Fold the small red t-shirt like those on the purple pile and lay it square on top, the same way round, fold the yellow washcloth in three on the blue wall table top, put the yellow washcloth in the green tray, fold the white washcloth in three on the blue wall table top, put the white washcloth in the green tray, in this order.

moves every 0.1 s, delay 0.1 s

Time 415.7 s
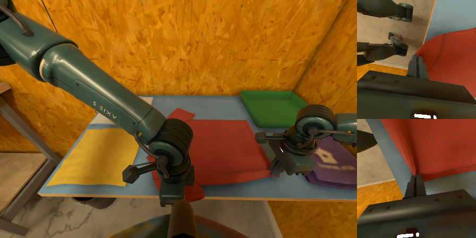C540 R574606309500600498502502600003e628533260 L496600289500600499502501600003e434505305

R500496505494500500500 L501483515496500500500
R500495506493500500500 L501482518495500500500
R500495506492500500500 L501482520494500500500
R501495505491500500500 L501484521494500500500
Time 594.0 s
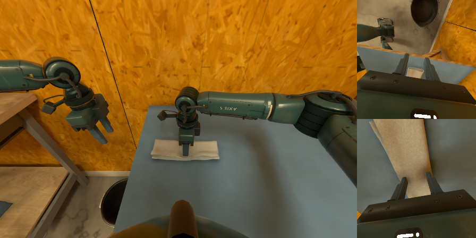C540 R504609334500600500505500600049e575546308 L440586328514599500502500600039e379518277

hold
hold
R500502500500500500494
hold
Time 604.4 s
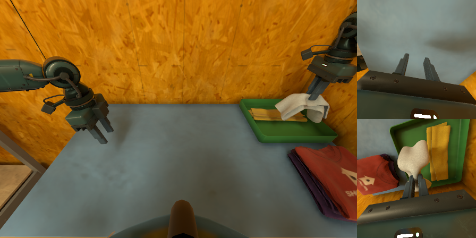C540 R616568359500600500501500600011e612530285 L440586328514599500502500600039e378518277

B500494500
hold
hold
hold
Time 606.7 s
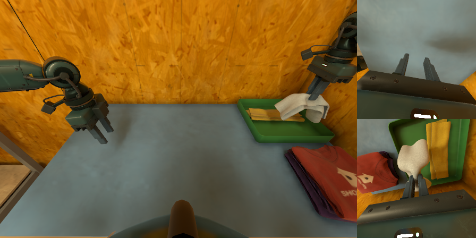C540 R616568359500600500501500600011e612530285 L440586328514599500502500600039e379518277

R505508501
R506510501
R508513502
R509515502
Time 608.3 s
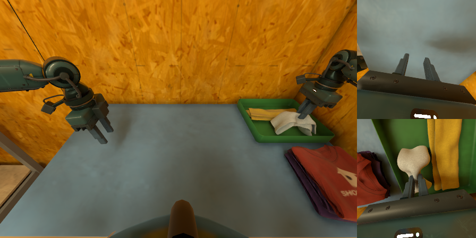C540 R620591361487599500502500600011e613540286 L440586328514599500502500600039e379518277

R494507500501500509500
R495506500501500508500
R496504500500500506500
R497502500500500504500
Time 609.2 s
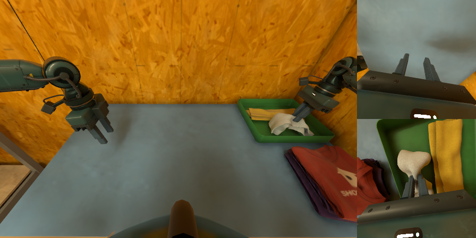C540 R617594361473596501502500600010e611543288 L440586328514599500502500600039e379518277

R497492501500500504500
R497493502500500504500
R497496502
R497499501500500502500
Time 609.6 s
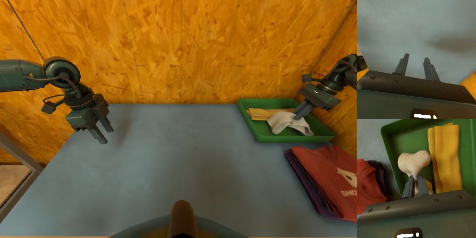C540 R616592361468595501502500600010e609542290 L440586328514599500502500600039e379518277

R498500500501500502500
hold
hold
hold
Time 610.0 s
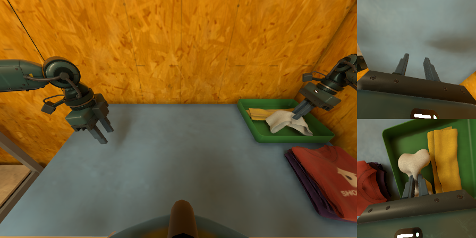C540 R616592361465594501502500600010e609542290 L440586328514599500502500600039e379518277

hold
R502504499500500499500
R503508499500500498500
R505510499500500497500
R508510499500500496500
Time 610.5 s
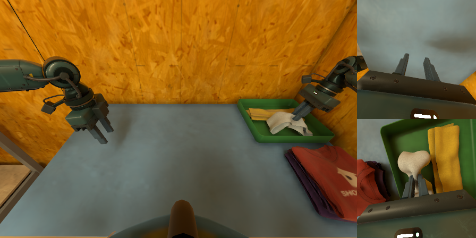C540 R616594361467594501502500600010e610543289 L440586328514599500502500600039e379518277

R509511499500500495500
R510512500500500494500
R508513500500500493500
R506513500500500493500
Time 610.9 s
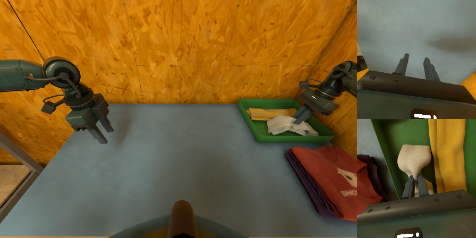C540 R620598361475597501502500600010e610544289 L440586328514599500502500600039e379518277

R504512500500500493500
R502511500500500492500
R499509500500500491500
R498506500500500492500
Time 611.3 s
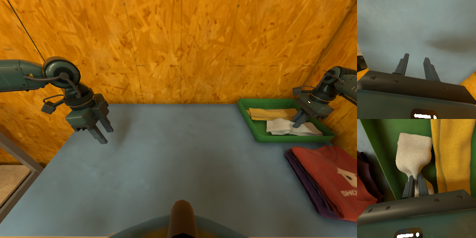C540 R621603360486599500502500600010e611545288 L440586328514599500502500600039e379518277

hold
hold
hold
R499493499501500505500
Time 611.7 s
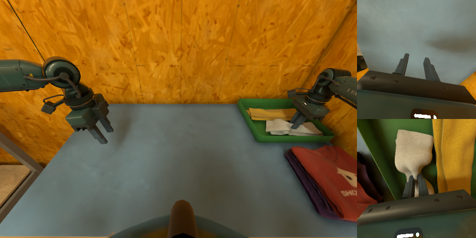C540 R621604361491600500502500600010e612546287 L440586328514599500502500600039e379518277

R498486499501500509500
R498481499501500512500
R495479500500499512500
R492480500500500511500
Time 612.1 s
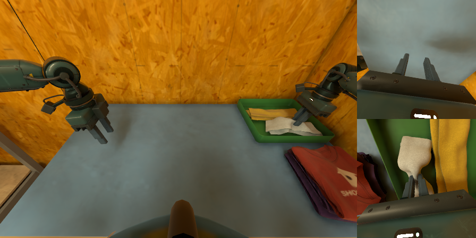C540 R620599360478598501502499600010e612544287 L440586328514599500502500600039e379518277

R488482501500500510500
R485487501500500509500
R482491502500500510500
R480496501500500511500
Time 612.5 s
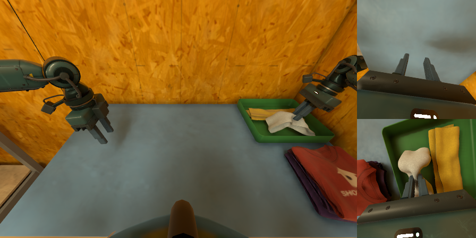C540 R615592361465594501502500600010e610543289 L440586328514599500502500600039e379518277

R480500501500500510500
R484503501500500507500
R488504501500500505500
hold
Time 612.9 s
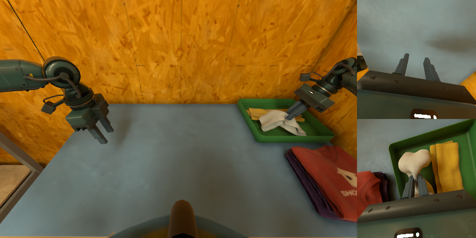C540 R608592361454589501502500600010e610544289 L440586328514599500502500600039e379518277

R498501500
hold
hold
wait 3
R500504499
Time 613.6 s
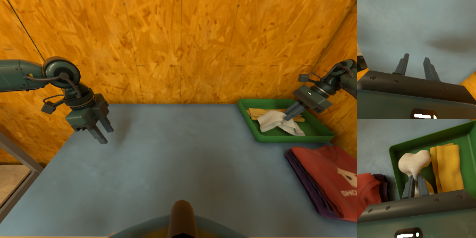C540 R607593361452588501502500600010e610545289 L440586328514599500502500600039e379518277

R500508499501500499500
R503511499501500498500
R507511499500500496500
R510512499500500493500
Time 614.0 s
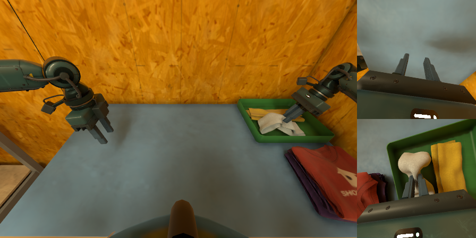C540 R607596361454589501501500600010e611546288 L440586328514599500502500600039e379518277

R511512499500500491500
R512511499500500490500
R512511500500500489500
R511510500500500487500
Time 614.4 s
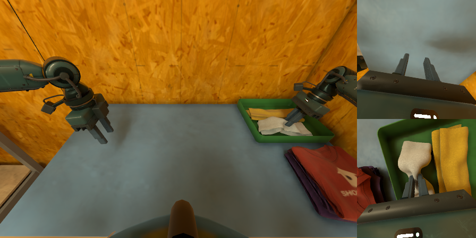C540 R612601360466594501501500600010e612547287 L440586328514599500502500600039e379518277

R509510499500500485500
R507508499500500485500
R506507500500500486500
R504505501500500487500
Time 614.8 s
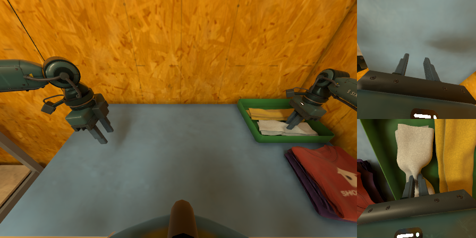C540 R616605360486599500501500600010e613547285 L440586328514599500502500600039e379518277

R502505500500500490500
R501503500501500494500
hold
hold
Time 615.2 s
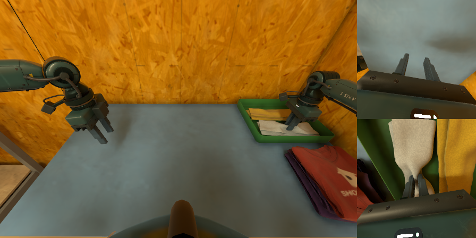C540 R616606360498600501501499600010e614546285 L440586328514599500502500600039e379518277

R500500500
hold
R499501500500500499500
R498504501
R498505501500500498500
R499505501
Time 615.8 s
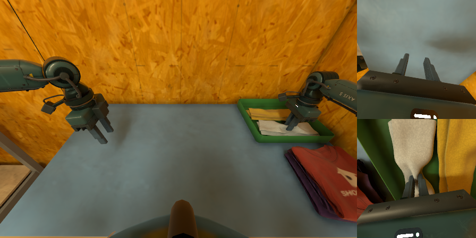C540 R616607360499600501501499600010e614546285 L440586328514599500502500600039e379518277

R499504501500500500510
R499503501500500500507
R500503501500500500508
R500502501
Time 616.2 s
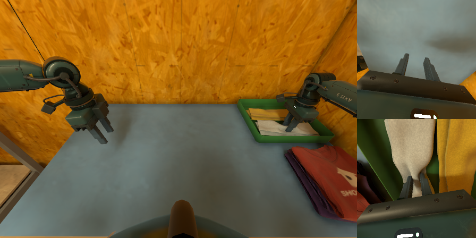C540 R616608360500600501502499600020e614547285 L440586328514599500502500600039e379518277

R500502501500500500510
R500502501
R500501501499500500506
R500501502
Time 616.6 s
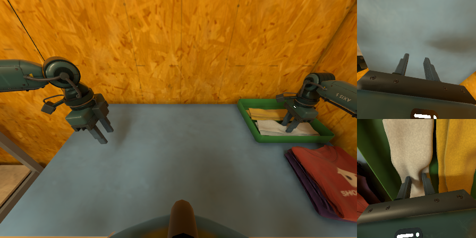C540 R616608361500600501502499600029e613547285 L440586328514599500502500600039e379518277

R500501502500500500506
R501501501
R501501500500500500507
R501502501
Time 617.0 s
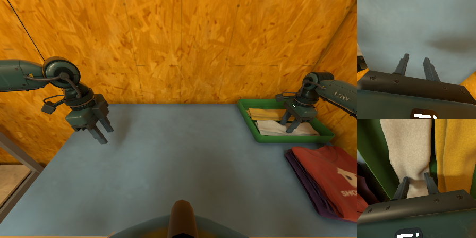C540 R616608361500600500502500600040e612547286 L440586328514599500502500600039e379518277

hold
hold
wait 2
R500495501
R500488500500500500504
